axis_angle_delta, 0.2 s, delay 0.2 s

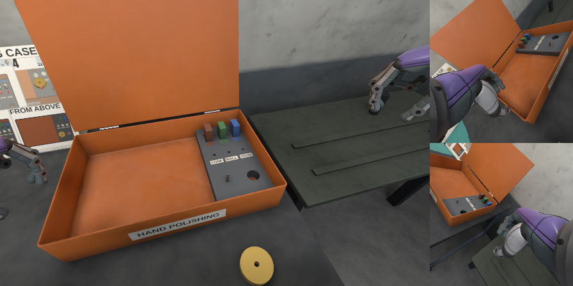R 415 -402 242, 0 0 -100, 88 48 0, 31, tips 15 24 125, 23 70 126, 6 69 125, -10 40 66. L 401 239 190, 2 0 -100, -90 44 -2, 43, tips 15 -18 124, 24 -76 125, 7 -76 125, -10 -41 66. Base. Head -12 44. Camera 180 -17 453, 70 -15 -69, -21 -98 0

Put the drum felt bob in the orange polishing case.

right position: 0.0 0.0 0.0; rotation: -0.97 0.17 -0.14 0.1; gripper: 3.1; thumb: 0.0 0.0 0.0; index: 0.0 0.0 0.0; middle: 0.0 0.0 0.0; ring: 0.0 0.0 0.0
left position: -4.7 6.3 -1.5; rotation: 0.06 0.11 -0.99 6.1; gripper: 4.4; thumb: 0.0 0.0 0.0; ring: 0.0 0.0 0.0
base: 0.0 0.0 0.0
head: 0.1 0.0
